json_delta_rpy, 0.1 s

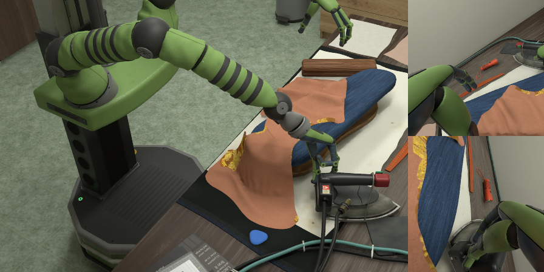R 854 -84 88, 35 -33 -88, 63 77 -4, 18, tips 16 17 147, 15 66 144, 6 34 78. L 680 241 320, 0 0 -100, -100 0 0, 118, tips 15 27 141, 23 -110 144, 6 -110 144. Camera 1258 -1118 1199, -47 59 -66, 82 57 -7

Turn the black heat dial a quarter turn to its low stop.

{"right": {"position": {"x": -3.4, "y": 2.7, "z": 6.5}, "grip": 0.18, "thumb": {"thumb_x": -0.5, "thumb_y": -2.5, "thumb_z": 0.0}, "index": {"index_x": -0.1, "index_y": 3.1, "index_z": 0.0}, "middle": {"middle_x": -0.9, "middle_y": -0.1, "middle_z": 1.2}}}
